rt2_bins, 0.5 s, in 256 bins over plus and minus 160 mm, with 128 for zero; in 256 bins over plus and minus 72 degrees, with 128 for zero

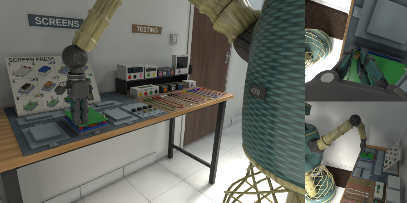R 688 -316 61, 0 1 -100, 58 -82 -1, 15. Base. Camera 487 412 349, -10 -95 -29, -99 10 3

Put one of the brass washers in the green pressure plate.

0 128 128 126 128 128 128 228 128 128 128
